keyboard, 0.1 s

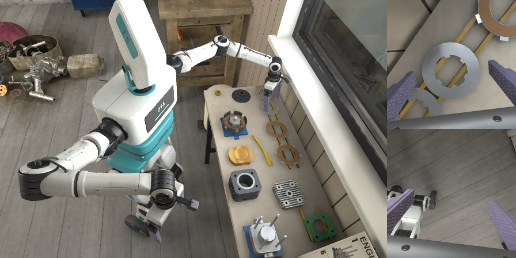R -71 883 312, 0 100 0, -47 0 -88, 128. L 467 1128 1088, 14 98 -11, -60 0 -80, 127. Base. Camera 1188, 1 79 62, 100 -1 0

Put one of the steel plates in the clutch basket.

L> f3 w1
